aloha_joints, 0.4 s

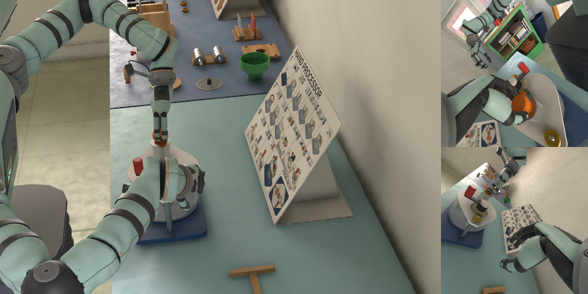R joints 62 76 -46 121 106 -50 9, 470 -139 207, 13 23 -97, 48 84 26, 36, tips 12 15 105, 20 63 105, 5 64 106. L joints 92 77 -79 115 141 -63 -25, 422 146 193, -3 0 -100, -1 100 0, 32, tips 14 -16 104, 20 -61 106, 6 -60 105. Torso joints 235. Base. Camera 419 -1298 1082, 8 83 -55, 99 -12 -4
[1.604, 1.341, -1.383, 2.004, 2.469, -1.093, -0.436, 0.39, 0.014, -0.016, 0.104, 0.020, -0.061, 0.106, 0.006, -0.060, 0.105, 1.090, 1.327, -0.810, 2.105, 1.857, -0.873, 0.165, 0.45, 0.012, 0.015, 0.105, 0.020, 0.063, 0.105, 0.005, 0.064, 0.106, 0.235, 0.000, 0.000, 0.000]

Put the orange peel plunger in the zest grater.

[1.576, 1.333, -1.390, 2.008, 2.435, -1.068, -0.448, 0.21, 0.015, -0.029, 0.101, 0.019, -0.054, 0.104, 0.005, -0.054, 0.103, 1.090, 1.327, -0.810, 2.106, 1.857, -0.873, 0.165, 0.45, 0.012, 0.015, 0.105, 0.020, 0.063, 0.105, 0.005, 0.064, 0.105, 0.235, 0.000, 0.000, 0.000]
